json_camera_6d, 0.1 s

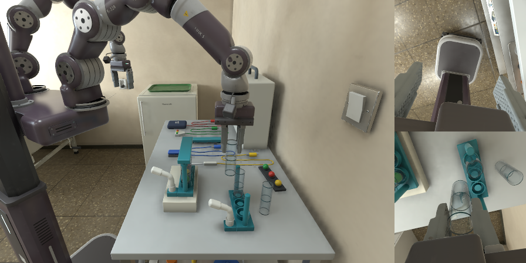R 93 42 586, 1 91 41, 100 3 -9, 29. L -373 -233 1093, 1 92 40, 86 19 -48, 94. Base. Camera 482, -1 -92 -40
{"right": {"position": [0.093, 0.042, 0.586], "rotation": [0.093, -0.404, 0.910, 0.996, 0.032, -0.087], "gripper": 0.029}, "left": {"position": [-0.373, -0.233, 1.093], "rotation": [0.516, -0.345, 0.784, 0.856, 0.194, -0.479], "gripper": 0.094}, "base": [0.000, 0.000, 0.000]}

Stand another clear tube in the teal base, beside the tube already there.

{"right": {"position": [0.097, 0.095, 0.594], "rotation": [0.015, -0.398, 0.917, 1.000, 0.000, -0.016], "gripper": 0.025}, "left": {"position": [-0.372, -0.233, 1.093], "rotation": [0.516, -0.344, 0.784, 0.856, 0.194, -0.478], "gripper": 0.094}, "base": [0.000, 0.000, 0.000]}
